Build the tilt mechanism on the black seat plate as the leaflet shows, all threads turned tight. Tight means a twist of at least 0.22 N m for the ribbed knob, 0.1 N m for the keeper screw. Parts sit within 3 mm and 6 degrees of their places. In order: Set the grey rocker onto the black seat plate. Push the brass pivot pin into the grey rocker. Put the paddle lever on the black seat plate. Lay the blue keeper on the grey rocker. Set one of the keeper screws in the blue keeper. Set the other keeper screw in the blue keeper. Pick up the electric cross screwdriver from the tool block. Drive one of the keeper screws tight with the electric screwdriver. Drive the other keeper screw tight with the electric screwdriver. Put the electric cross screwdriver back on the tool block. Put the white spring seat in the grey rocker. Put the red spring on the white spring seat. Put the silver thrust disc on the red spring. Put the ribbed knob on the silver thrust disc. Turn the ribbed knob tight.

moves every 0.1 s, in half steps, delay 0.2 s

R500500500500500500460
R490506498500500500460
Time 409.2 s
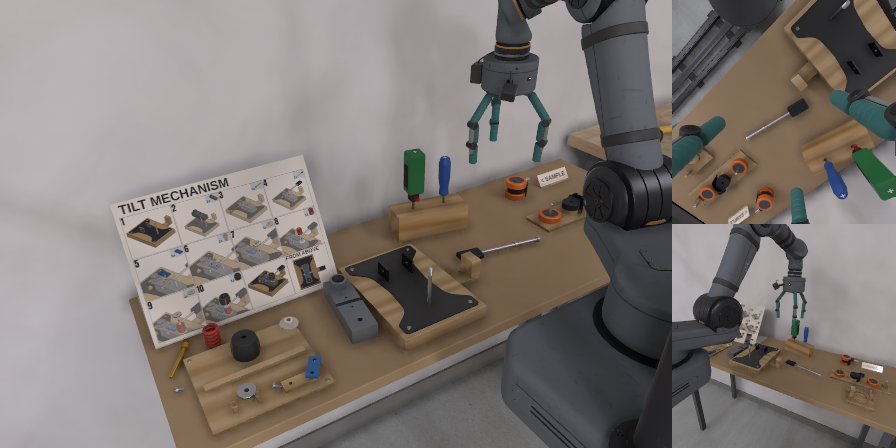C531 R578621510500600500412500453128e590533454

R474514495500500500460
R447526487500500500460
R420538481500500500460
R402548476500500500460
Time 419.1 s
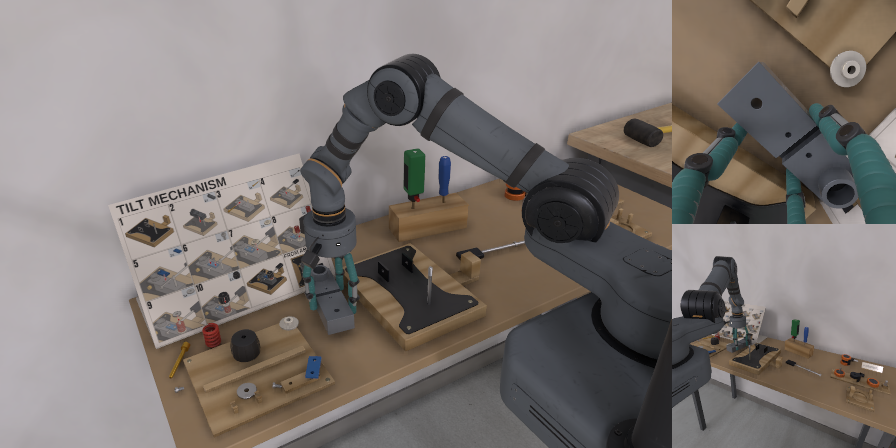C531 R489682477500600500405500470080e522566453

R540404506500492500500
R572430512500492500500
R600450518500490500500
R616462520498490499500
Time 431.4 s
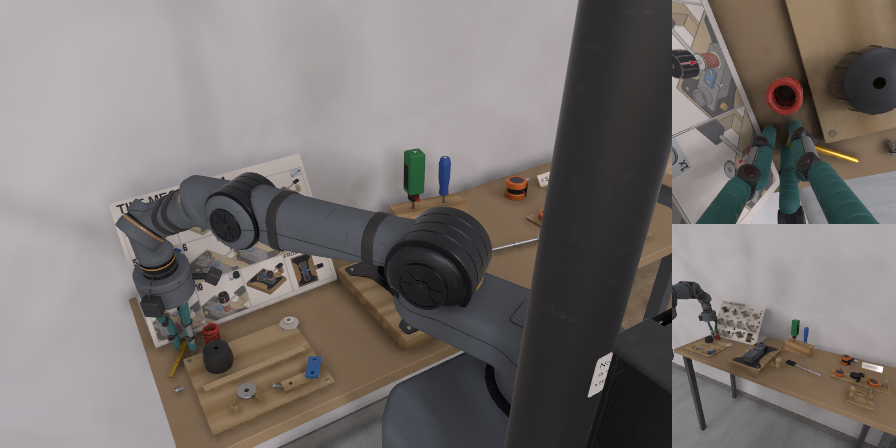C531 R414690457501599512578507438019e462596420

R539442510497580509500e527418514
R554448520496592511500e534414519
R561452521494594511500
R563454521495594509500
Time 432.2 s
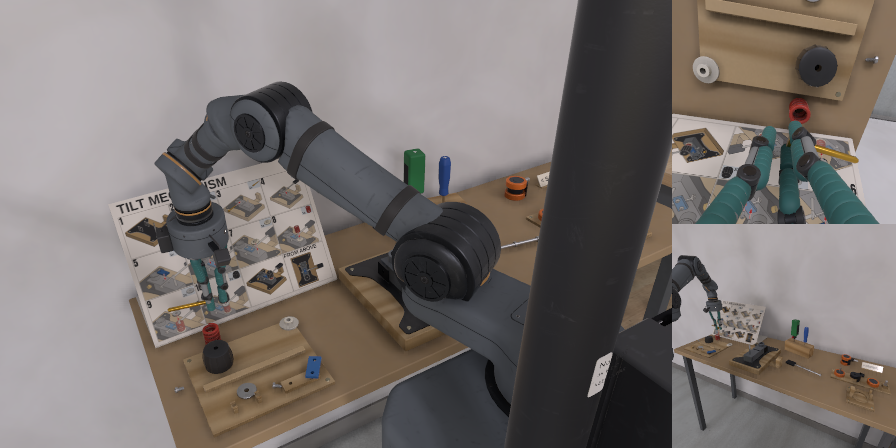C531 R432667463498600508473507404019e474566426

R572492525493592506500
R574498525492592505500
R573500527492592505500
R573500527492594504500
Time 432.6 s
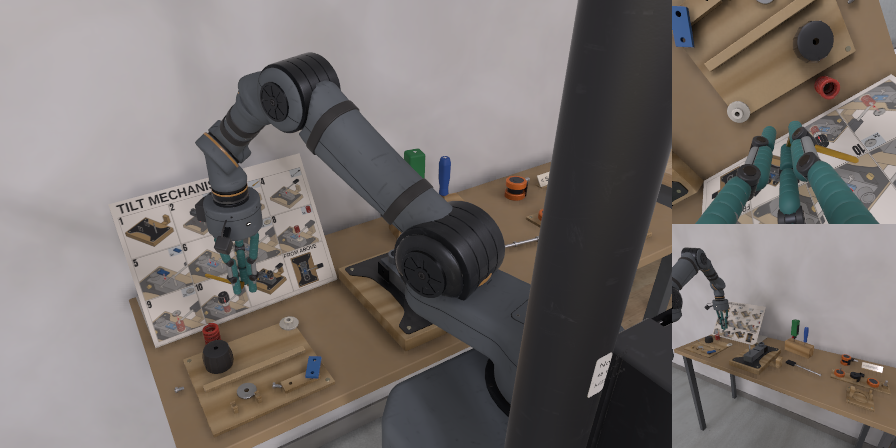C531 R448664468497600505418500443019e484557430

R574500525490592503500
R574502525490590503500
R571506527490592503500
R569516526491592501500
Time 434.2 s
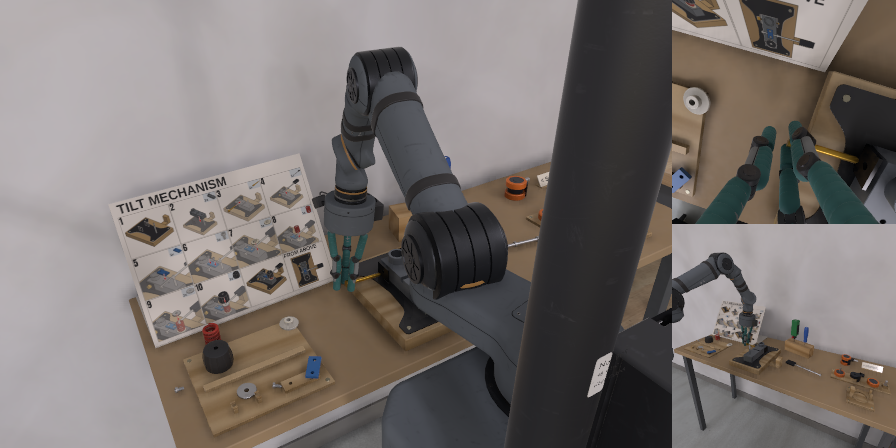C531 R495679485490599494506507600019e513562452

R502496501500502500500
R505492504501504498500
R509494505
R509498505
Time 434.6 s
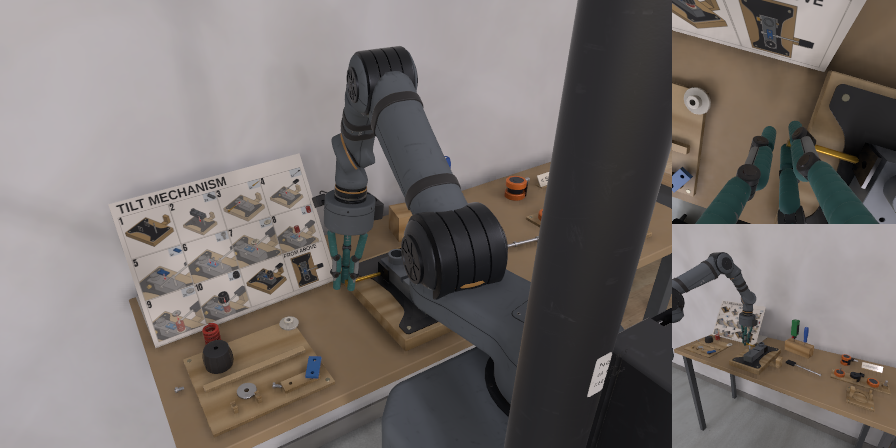C531 R495679485490599494507507600019e513561451

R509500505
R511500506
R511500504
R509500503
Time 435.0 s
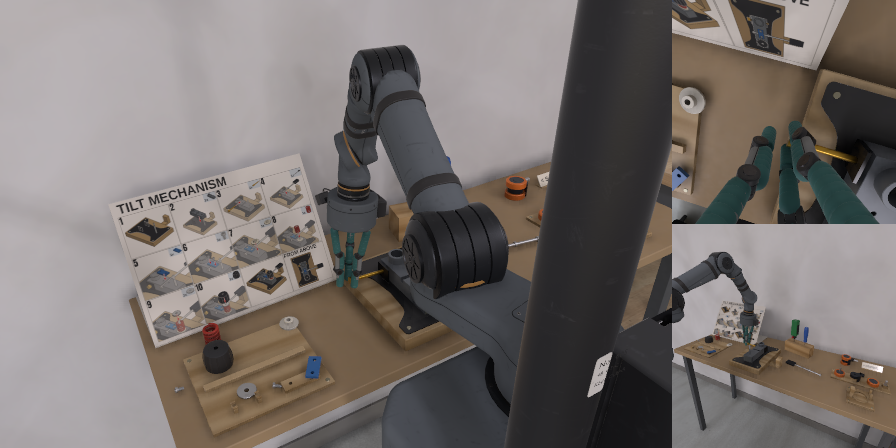C531 R497678487490599494508507599019e514561452

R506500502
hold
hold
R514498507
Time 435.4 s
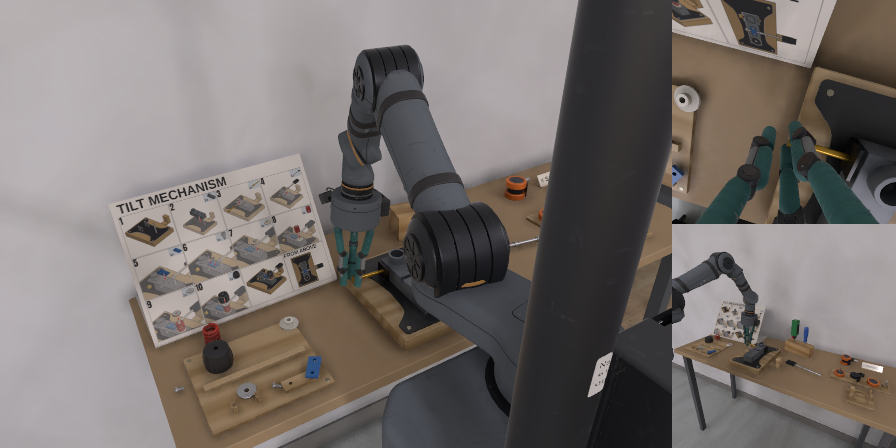C531 R499678487490599494508507599019e515561452

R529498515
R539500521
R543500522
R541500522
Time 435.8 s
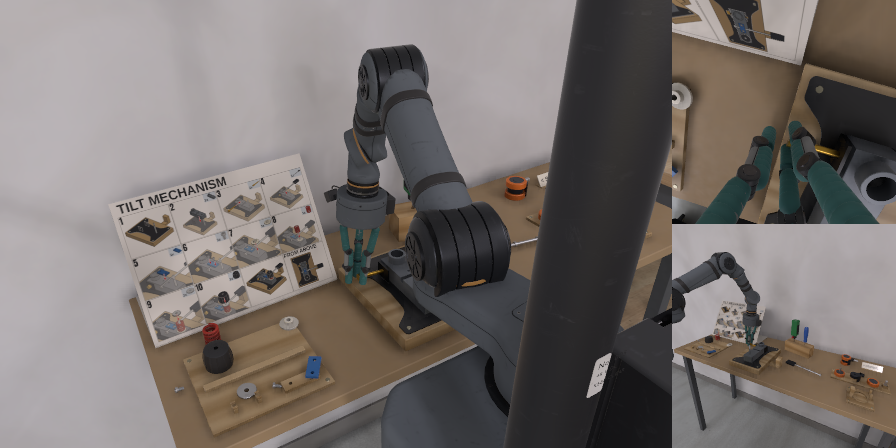C531 R502678489490599494508507599019e517561453

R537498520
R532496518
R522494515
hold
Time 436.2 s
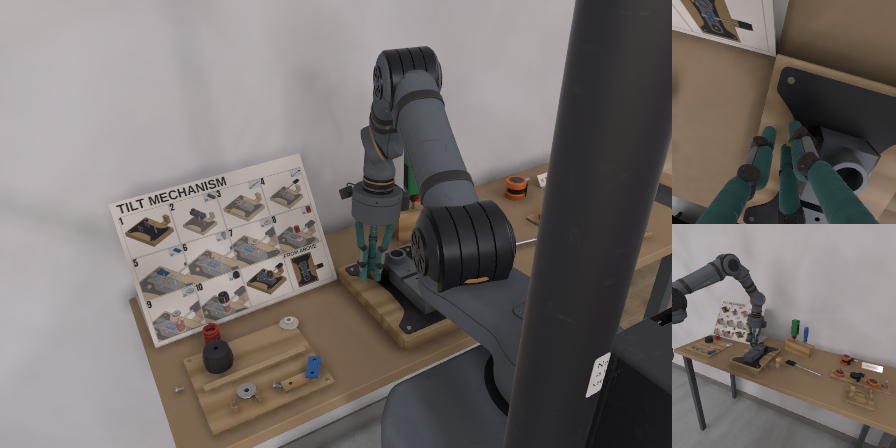C531 R510679493490599494507507599019e523563456

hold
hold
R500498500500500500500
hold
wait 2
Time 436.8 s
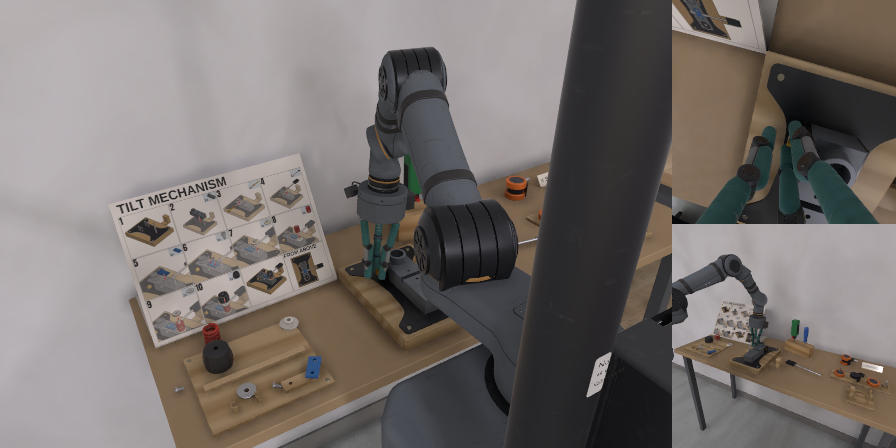C531 R512679494490599493508507599019e525563457

R500500500
hold
hold
hold
R500500500500500500510
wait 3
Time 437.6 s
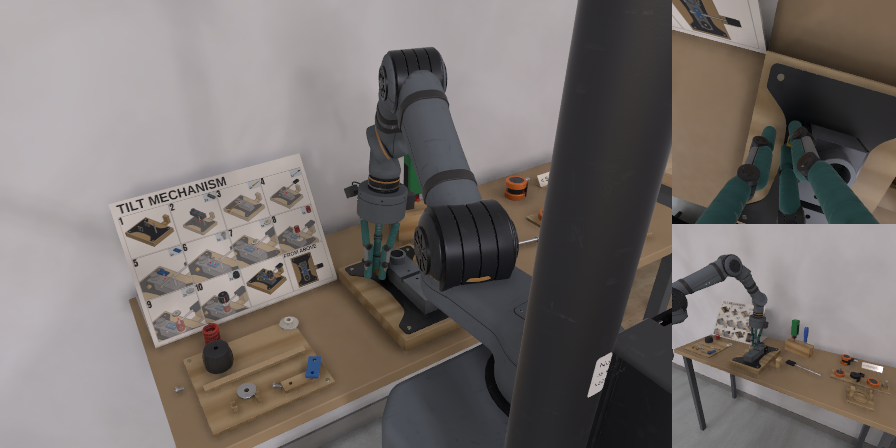C531 R512679494490599493508507599021e525563457

hold
hold
R494496498500500500490
R488494498502500501490
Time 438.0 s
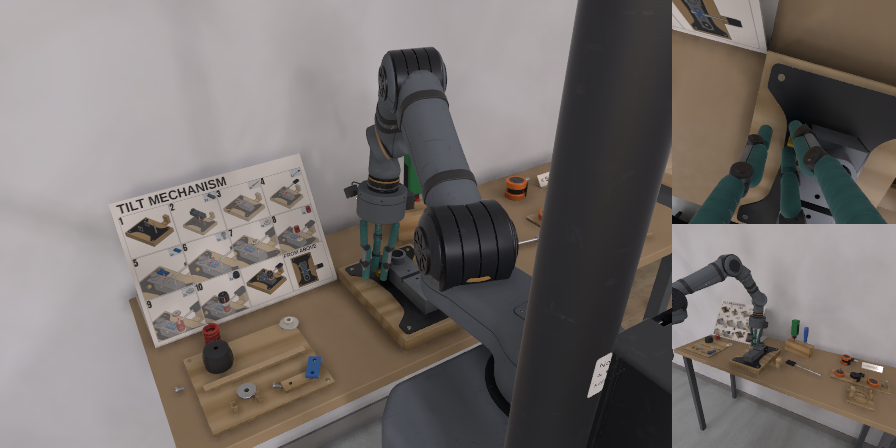C531 R512679494490599493508507599028e525563457

R489496496502500501472
hold
hold
R499502502
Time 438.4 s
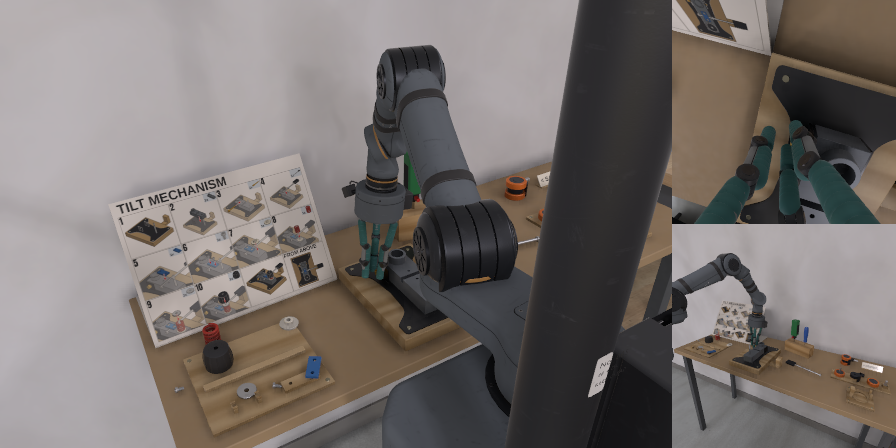C531 R510678493490599494508506599020e524562456

hold
R500502500
hold
hold
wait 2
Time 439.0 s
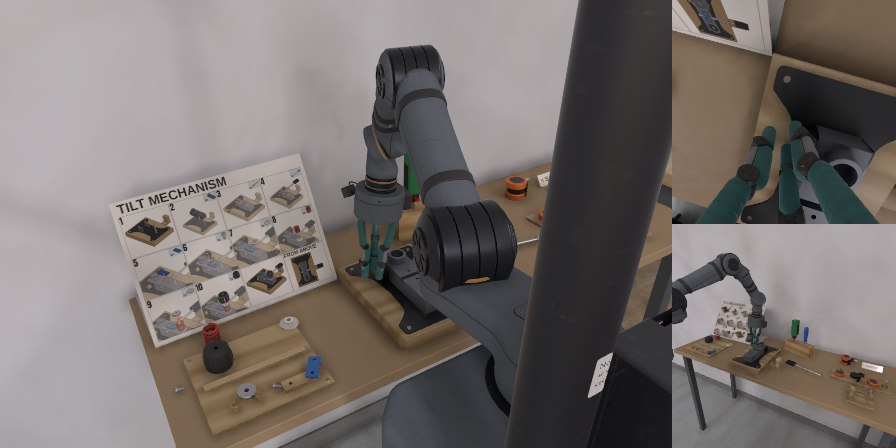C531 R510678493490599494508506600019e524562456

R505500504
R509500505
R511500506
R507500505
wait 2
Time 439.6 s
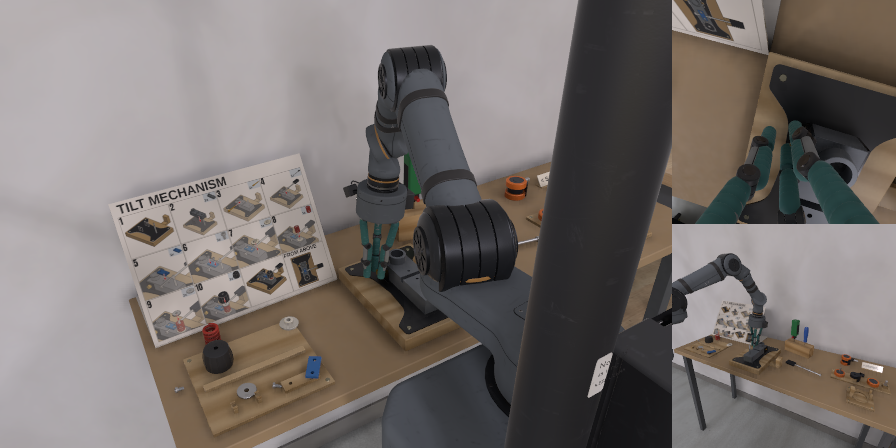C531 R512678494490599494508507599019e525563457

R498472499
R491440497
R491422497
R496430492
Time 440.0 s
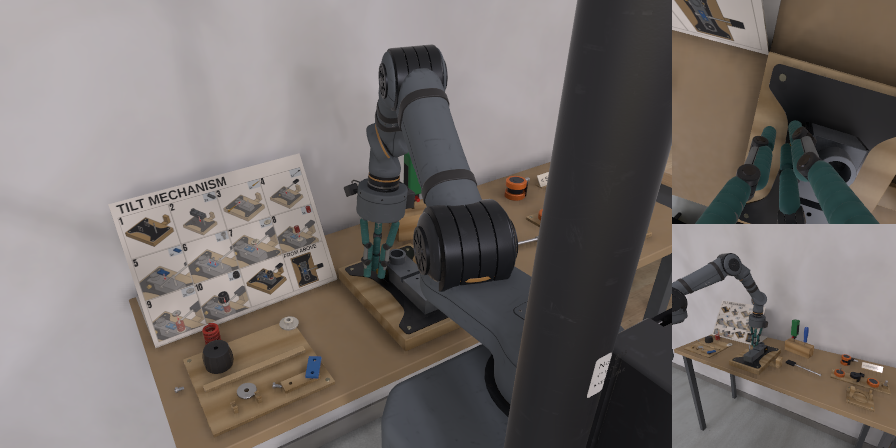C531 R512677494490599494508507599021e525562456

R499462497
R500490500
hold
hold
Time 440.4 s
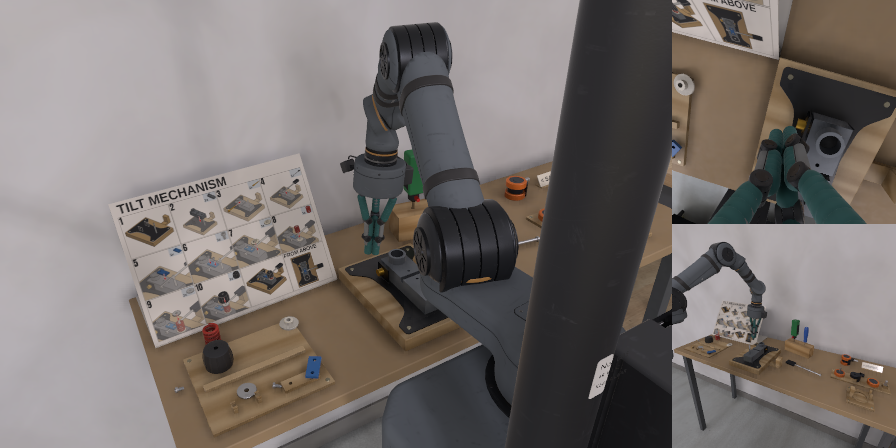C531 R510663493490599495508506600002e525553450

hold
B500494500
B500480500
B500465500
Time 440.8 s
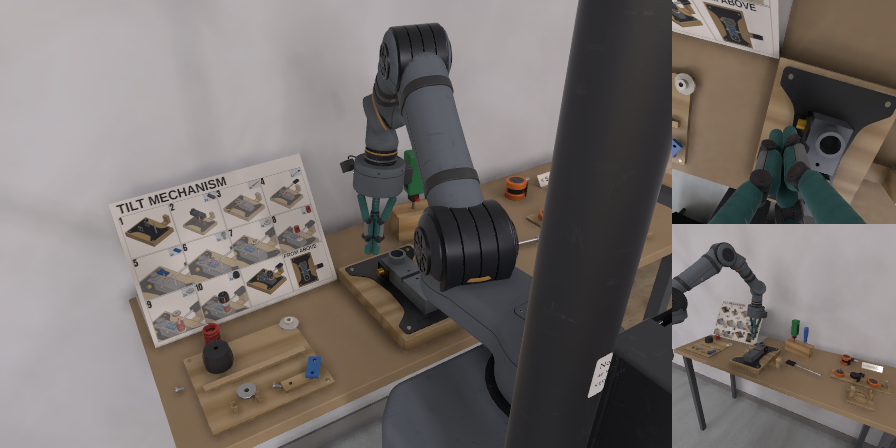C531 R510663493490599494508506599002e525554451

B500458500
B500462500
B500475500
hold
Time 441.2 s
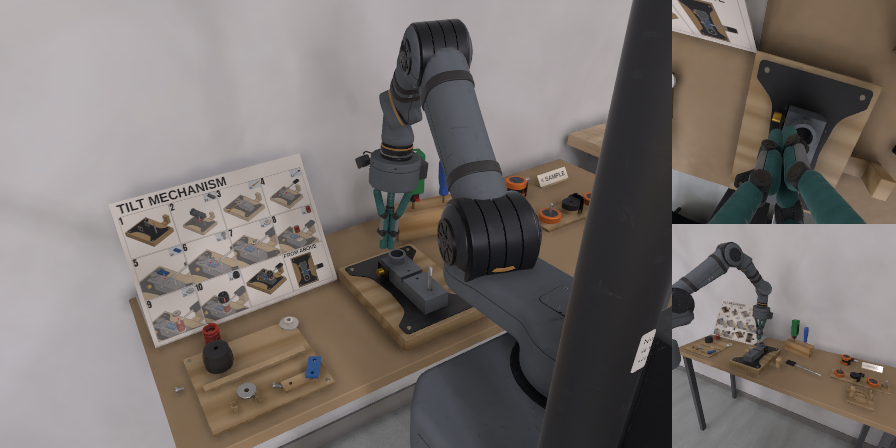C531 R521663499490599495508506600002e535554456

hold
hold
hold
hold
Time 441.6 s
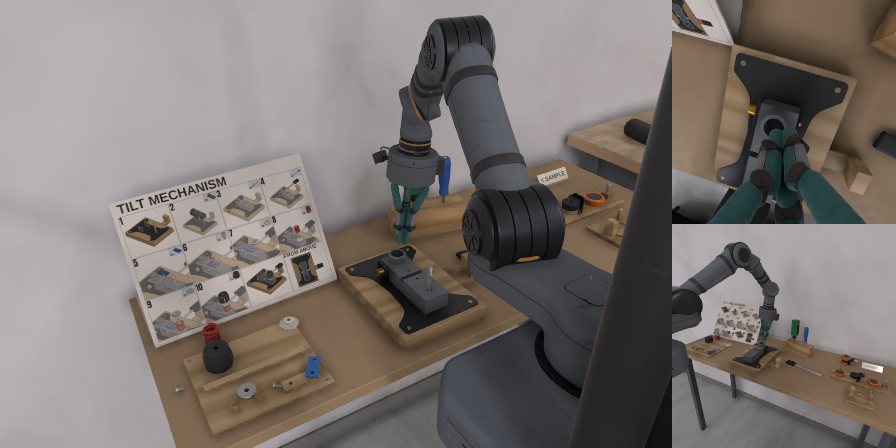C531 R527664502489599494508507599002e541554460

hold
hold
hold
hold
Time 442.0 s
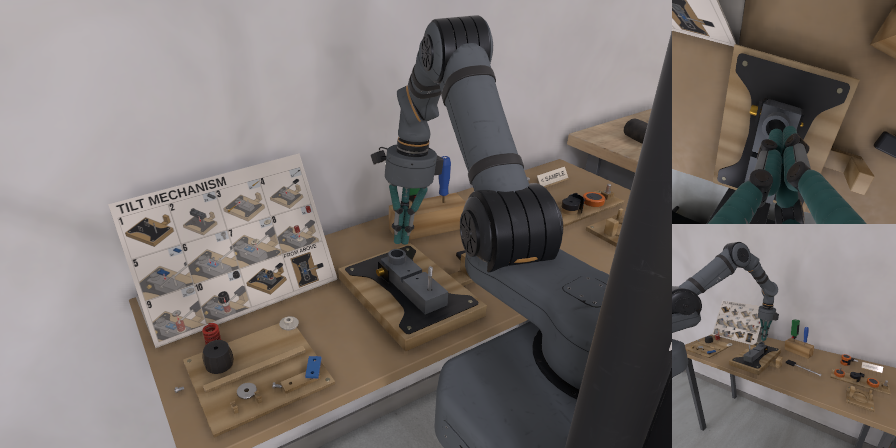C531 R527664502490599494508506599002e541554459

hold
R518500509500506500532
R541500517499512497500
R572500531500520496500
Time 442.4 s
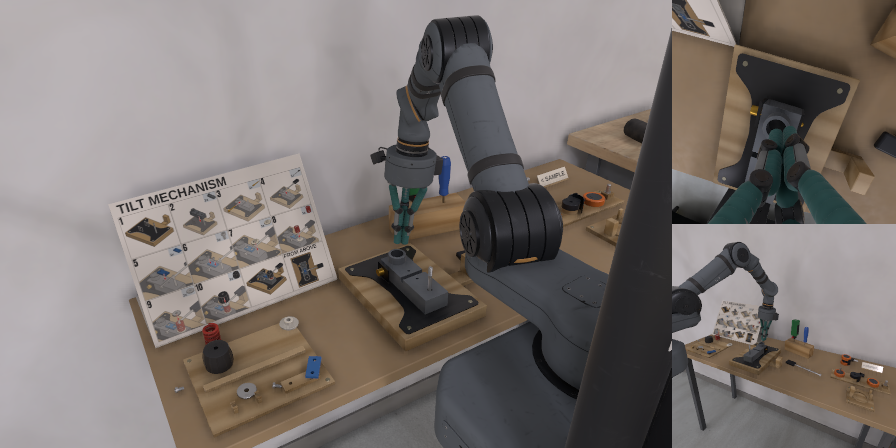C531 R527664502490599494508506599002e541554459

R595500544500526494500
R608500549500530494500
R612502550500530494500
R610502549502530494500
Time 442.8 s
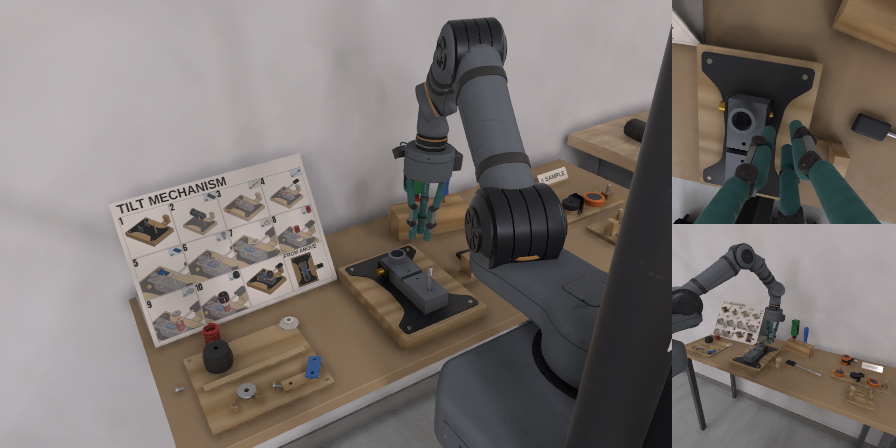C531 R540663508492600495521506597026e549555463

R608506549502530494500
R602520547502530494500
R595538544503530493500
R587556541503530493500
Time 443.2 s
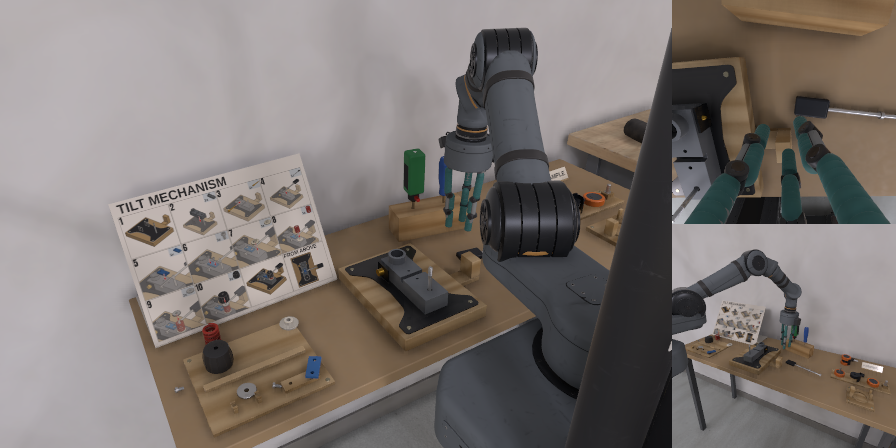C531 R565664519495600497543505590034e563561469

R578566538504530495500
R560556529504522495500
R540538519503514497500
R515518510
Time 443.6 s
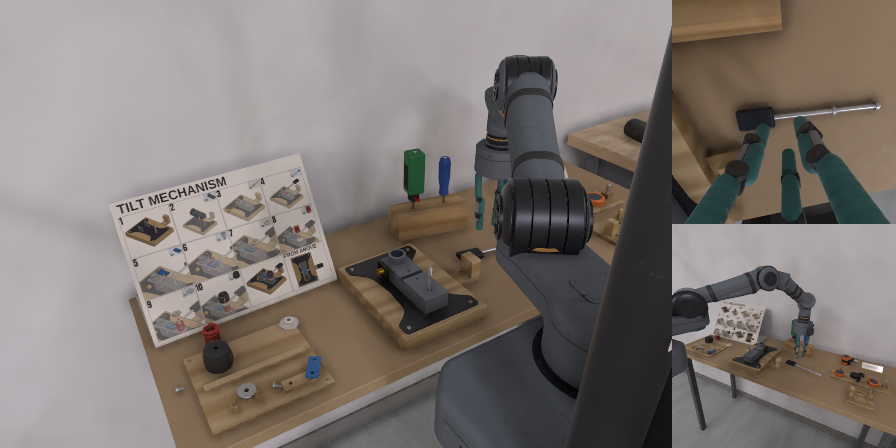C531 R584675527499600498563502578034e575575476

R502506505503502499500
hold
hold
R500500500
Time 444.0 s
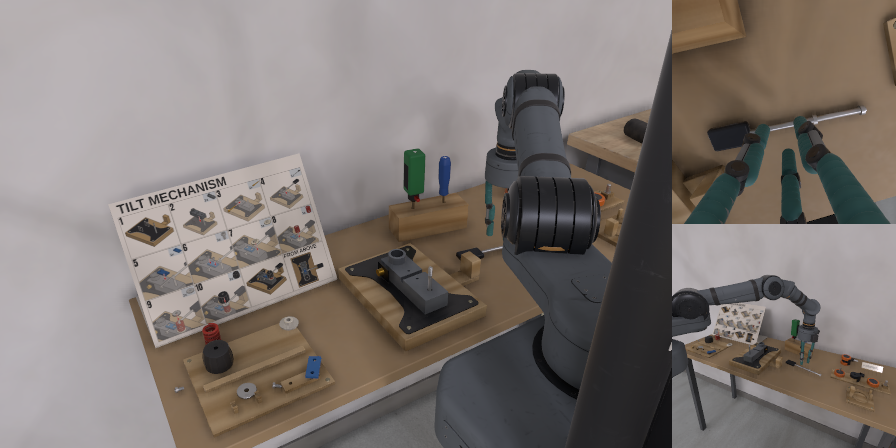C531 R589680530500600499568500573034e578581477

hold
R500506500500500500489
R497518501
R496530500
R496534499
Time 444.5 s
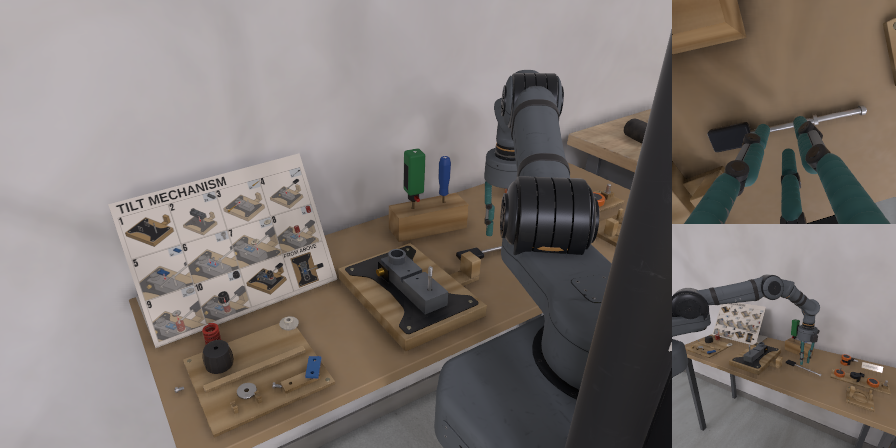C531 R589680530500600500568500573034e578581477

R498532499
R500528500
R500522500
hold
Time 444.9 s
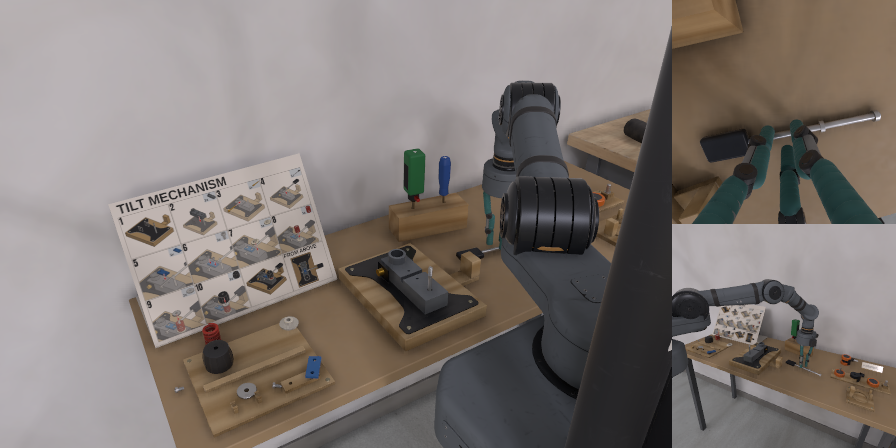C531 R588687529500600500568500573023e578586478

hold
R500500500502498501484
hold
R500500500500500500500
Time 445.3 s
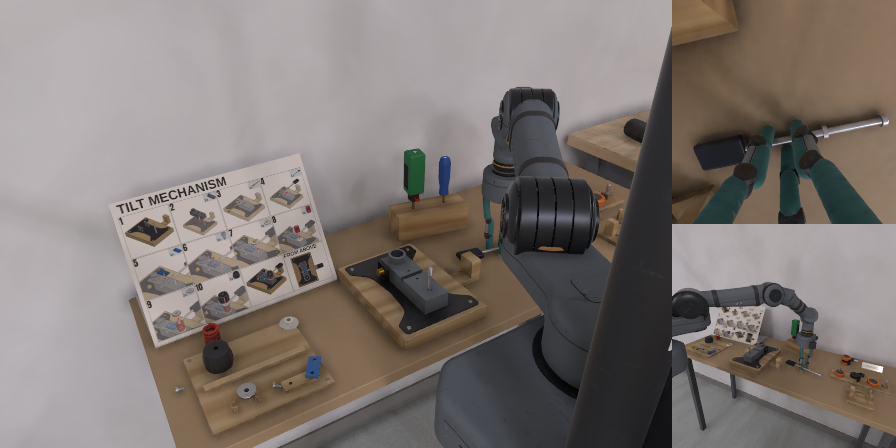C531 R588690529500600500568500573023e578588478

hold
hold
hold
hold
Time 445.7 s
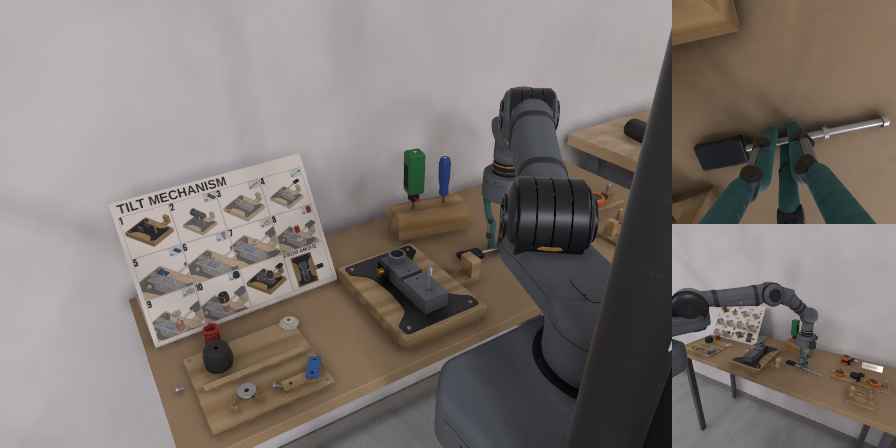C531 R588690529500600500567500574015e578588478

hold
R500472500500490500500
R500446500500474500500
R500430500500448500500
R501428498498424499500
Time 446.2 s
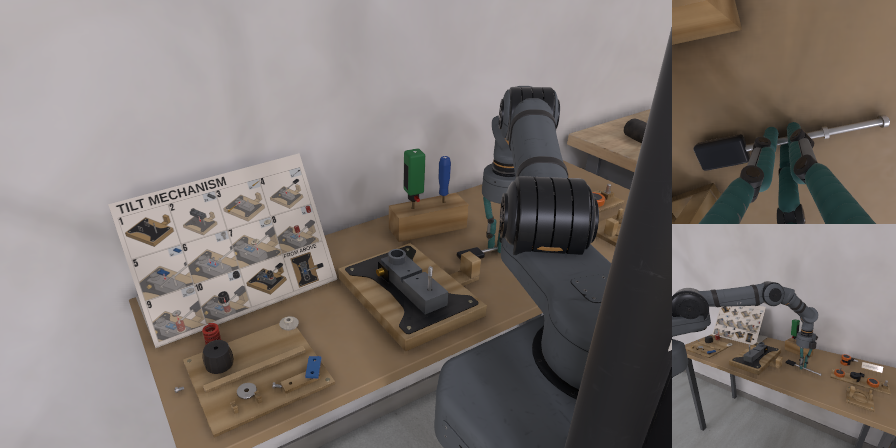C531 R588688530500600500565500576014e578586478

R498430495498414499500
R492432493497410501500
R482440485499410502500
R474450473499412502500
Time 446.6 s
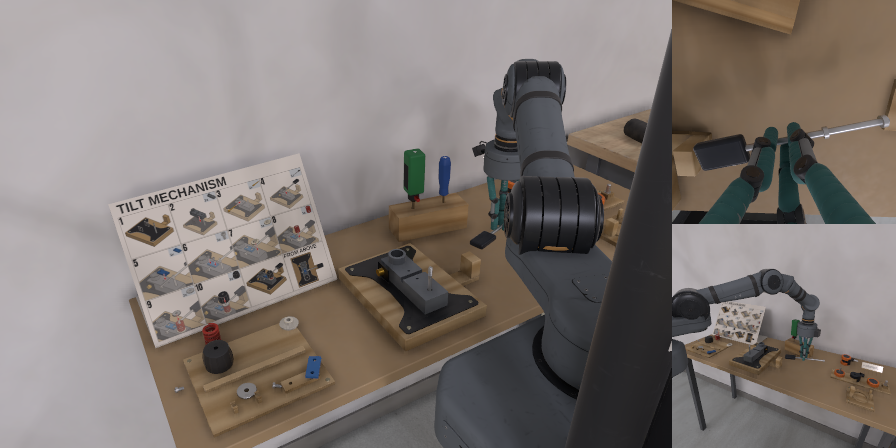C531 R588673529501600500521499598014e578574476

R462458464498412499500
R454466457498410499500
R449476453498410499500
R448484451496412500500
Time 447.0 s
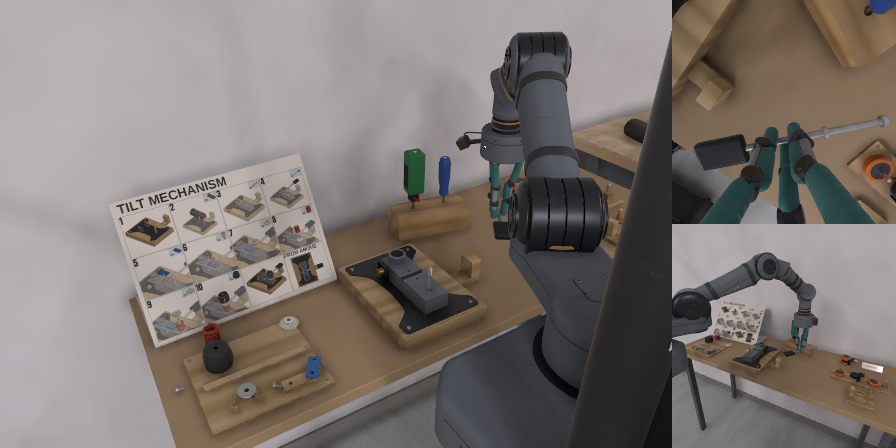C531 R583662524501600501456499590014e575562471

R448492451496412500500
R448498451497410501500
R448502451498412499500
R448504451498412499500
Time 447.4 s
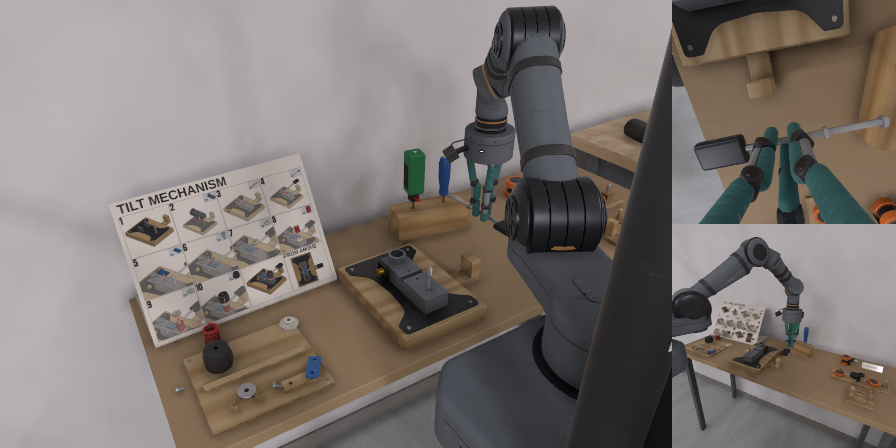C531 R572658514501600501409501542014e569551464

R450512451496412500500
R453522455496412500500
R456532458498412499500
R457538461498414499500
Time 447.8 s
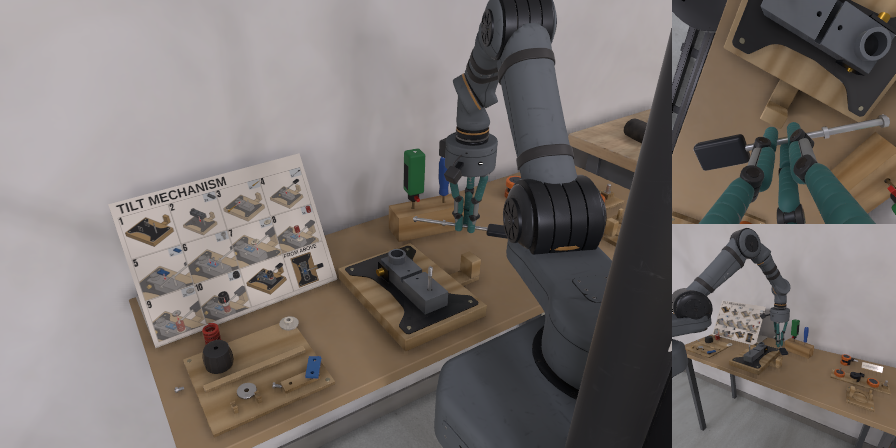C531 R560659504501600501403501477014e562546459

R464540465498426499500
R474540473497444501500
R486526486499468502500
R495508496
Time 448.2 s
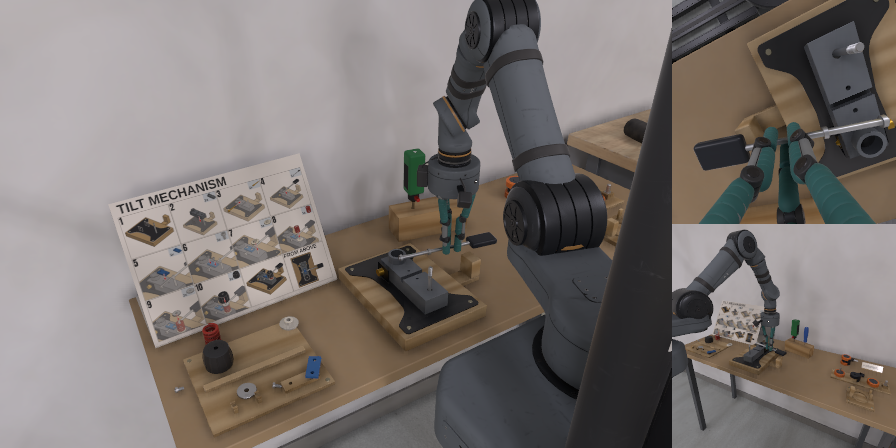C531 R551667496502600500434502424014e556547459

hold
hold
R499510502
R499522502501500498500
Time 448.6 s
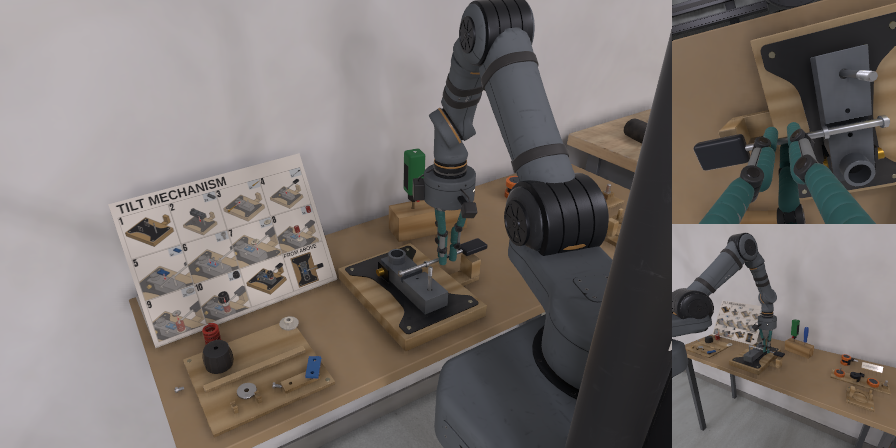C531 R550671494501600500446501416014e555548460

R499524502
R499518502
R500508500
R500502500
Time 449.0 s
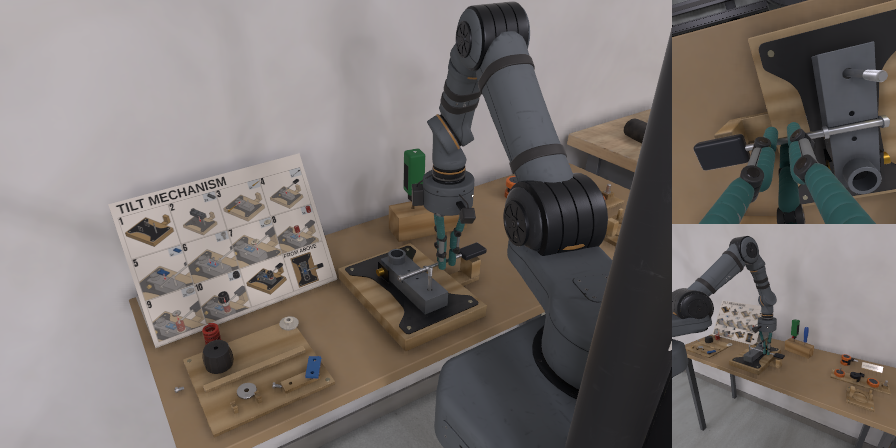C531 R549674494502600500446501416014e554550462

hold
hold
R500500500500500500513
hold
hold
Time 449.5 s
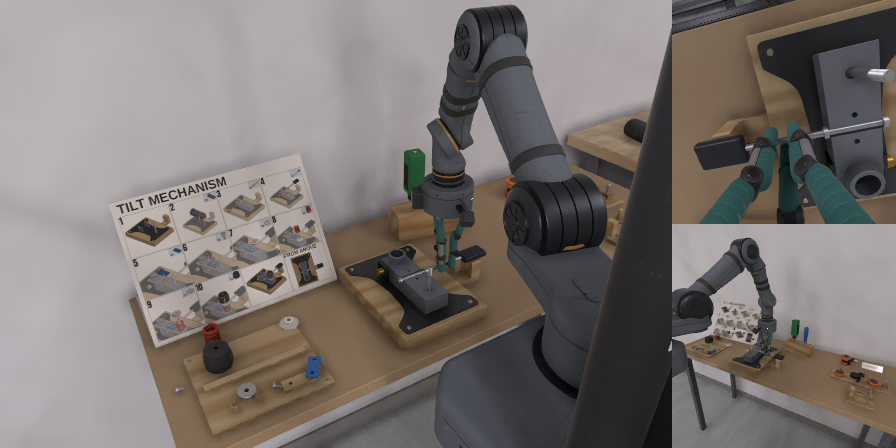C531 R549675494502600501446501416014e554551463

hold
hold
hold
hold
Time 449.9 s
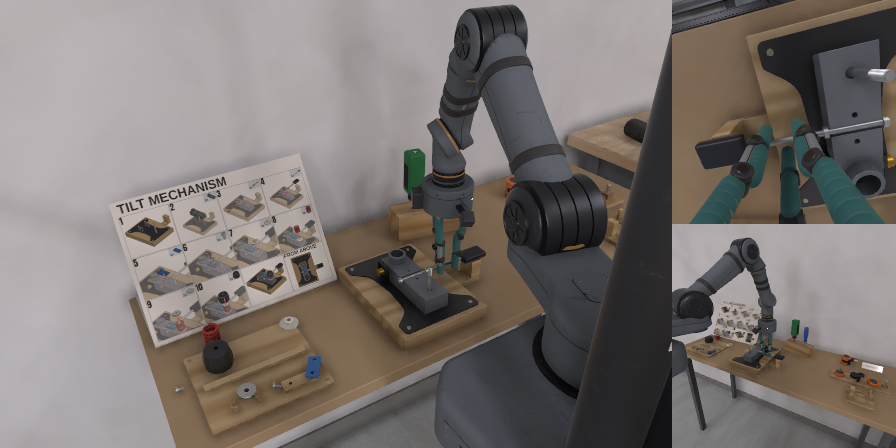C531 R549675494502600501446501416027e554551463

hold
R500468500500498500500
R498432499500496500517
R496408494500492500500
R490404488500488500500
R470424472498486499500
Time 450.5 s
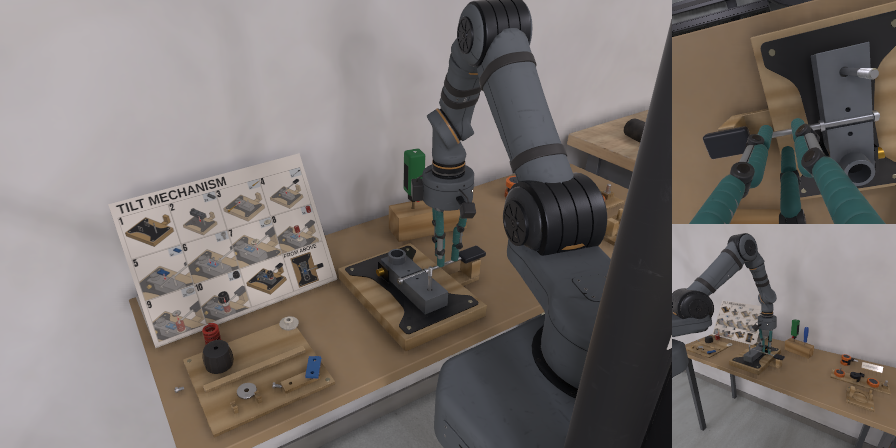C531 R549668494502600501447502415027e555547459

R445452452498486499500
R425480433498486499500
R414494423498486499500
R410500420498488499500
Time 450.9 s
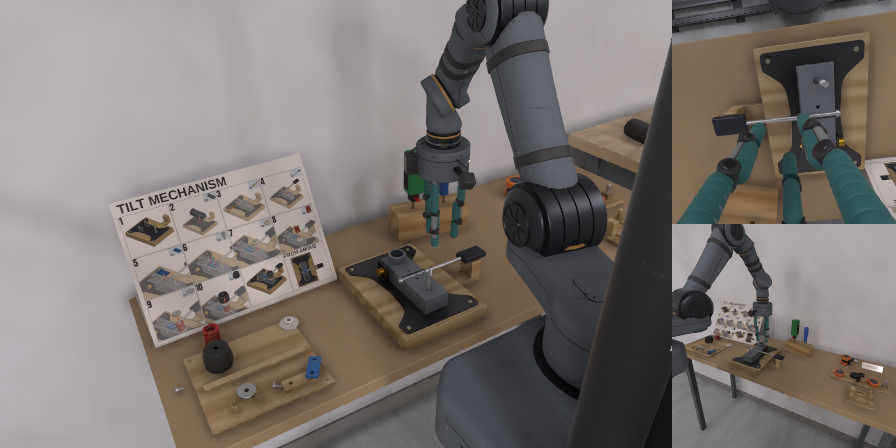C531 R543652488501600501455502411044e554537446

R412500420497488501500
R410500420497486501500
R410500420497486501500
R412502420498486499500
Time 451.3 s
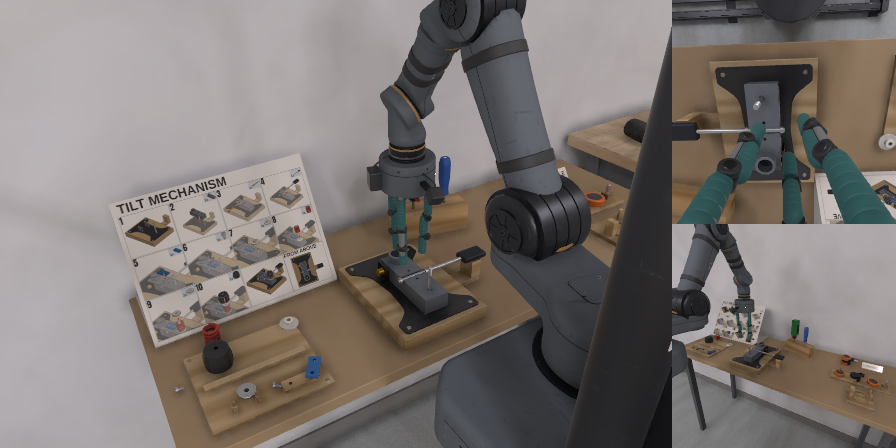C531 R524652472501600501464502407044e542533436

R414508423498488499500
R418522427499488502500
R423538433499486502500
R429558437497486501500
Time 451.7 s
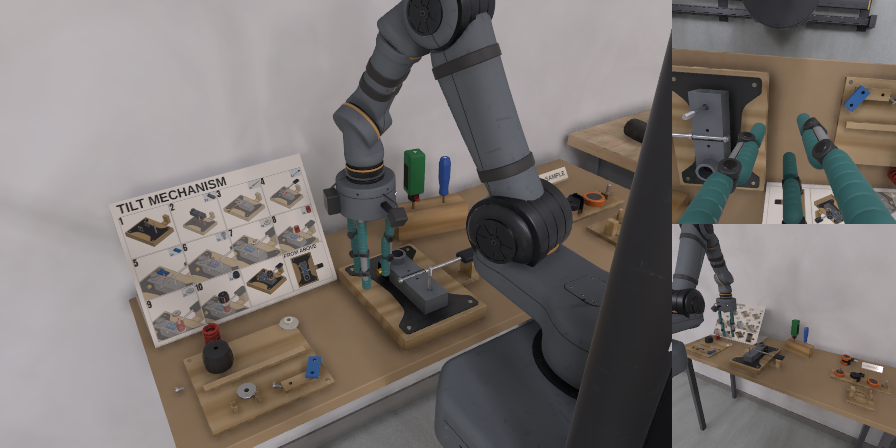C531 R505652455502600501474501404044e530533427

R434574443497486501500
R439582447499488502500
R444580451501488503500
R456562462501490503500
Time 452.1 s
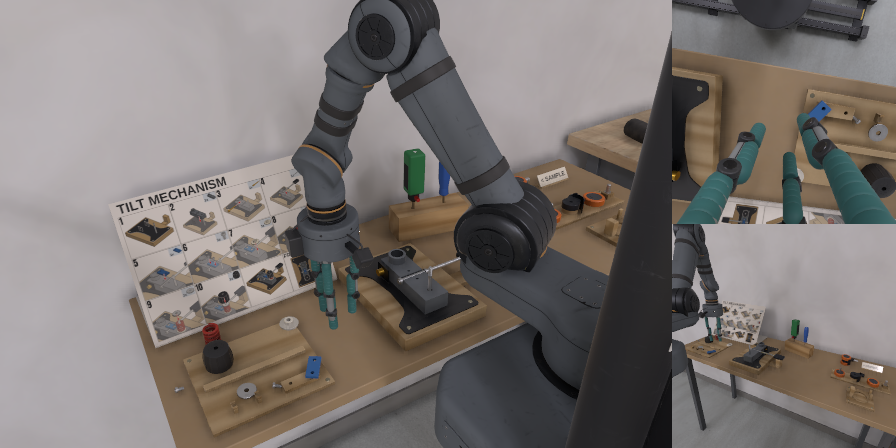C531 R489664441502600500484500401044e512539424

R471540474499494502500
R485518488
R496506499499498502500
hold
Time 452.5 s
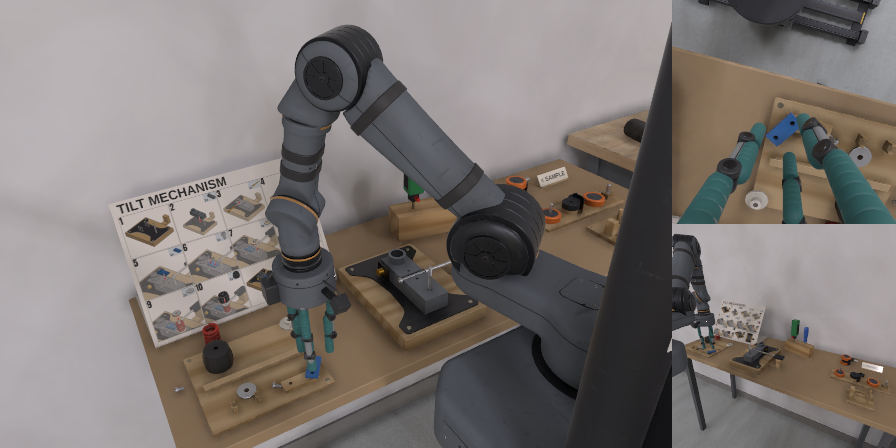C531 R479678432502600500490500400044e497548422

hold
R500508500
R498518499
R498524499501502503500
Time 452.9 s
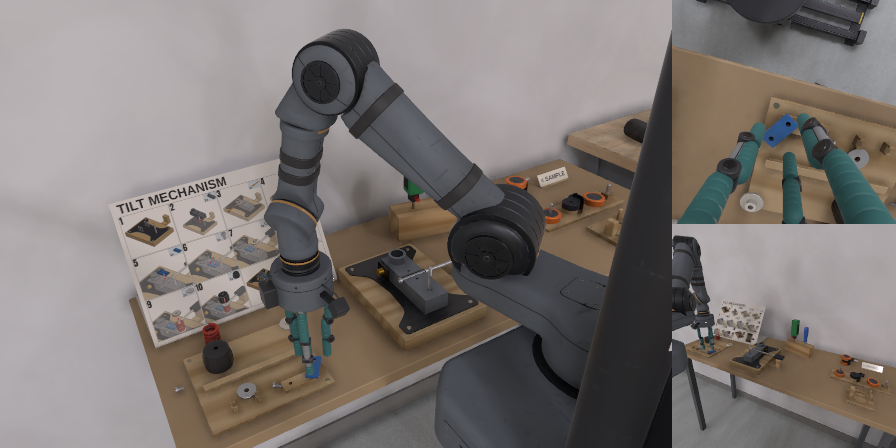C531 R479679432501600500491500400044e497549422

R498524499
R501522498
R500520500
R500512500
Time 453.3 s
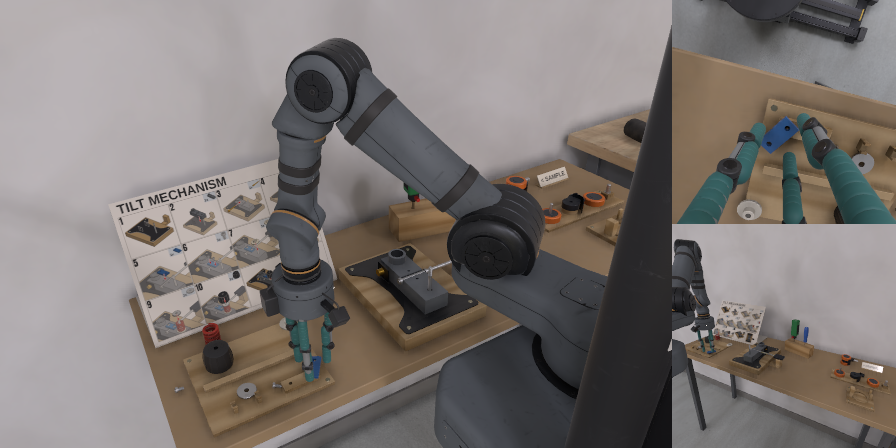C531 R478683432500600501490500400044e494552423

hold
hold
R500500500500500500476
hold
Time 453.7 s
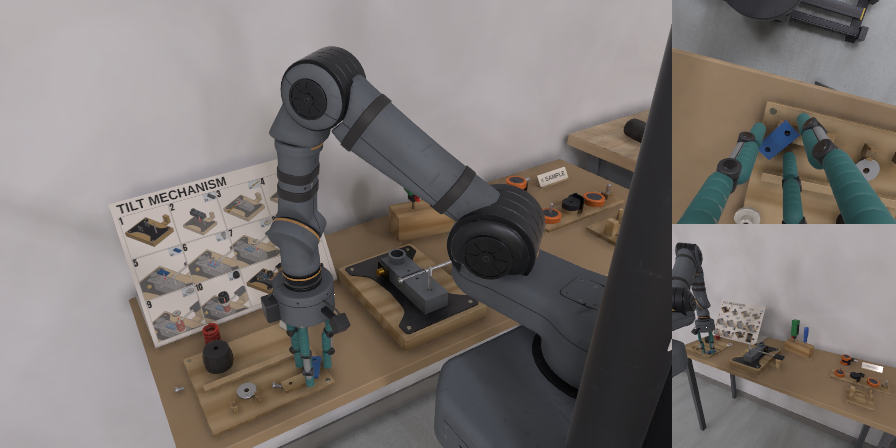C531 R478686432500600501490501400044e493555424

hold
hold
hold
hold
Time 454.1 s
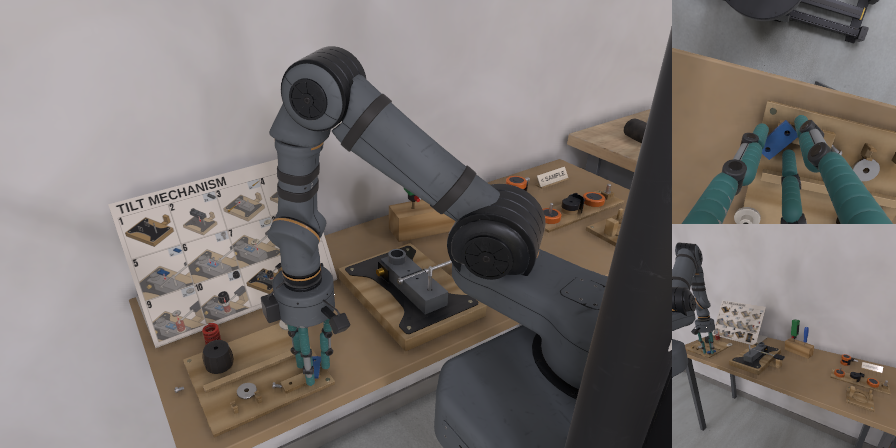C531 R478686432500600501490501400034e493555424

hold
hold
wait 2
R500470500500496500500
R505444504500494500500
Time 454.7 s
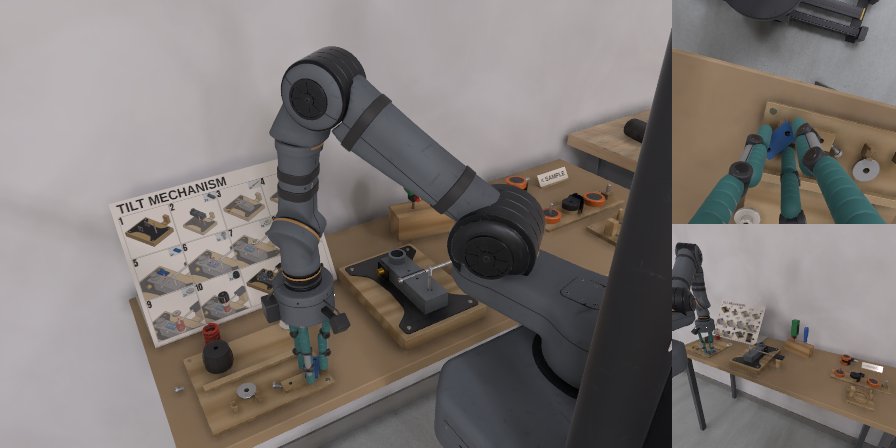C531 R478686432500600501490501400029e493555424

R531444526500486500500
R559460554500480500500
R575472573498478499500
R581478579498476499500
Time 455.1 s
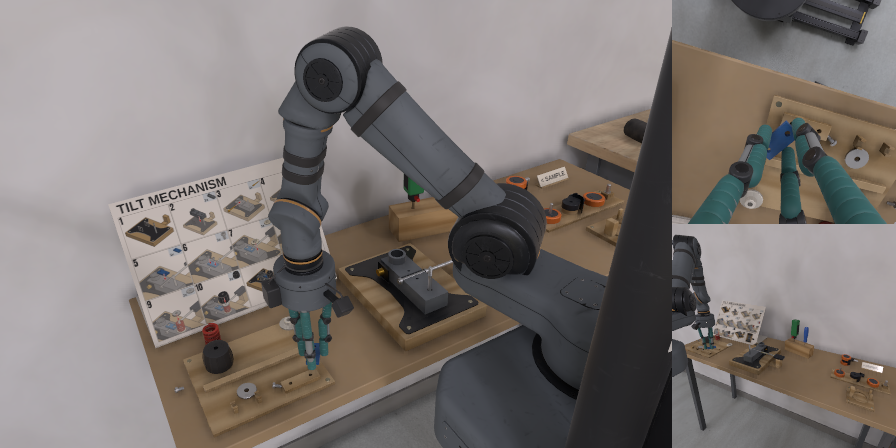C531 R481677434500600501496501400029e499548423

R581480579500476500500
R581482579500476500500
R581482579500476500500
R581482579500476500500
